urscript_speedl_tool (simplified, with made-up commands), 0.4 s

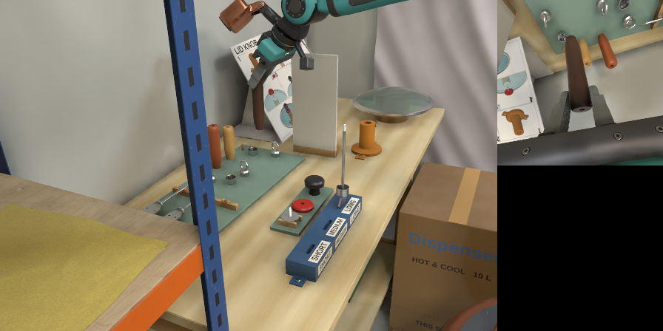R 2 318 1114, -49 80 34, -57 0 -82, 28. Camera 545, -3 44 90, 100 6 0

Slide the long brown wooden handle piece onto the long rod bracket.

speedl(in_tool([0.097, 0.091, -0.190, -0.09, 0.00, -0.13]), a=5)
rq_move(254)
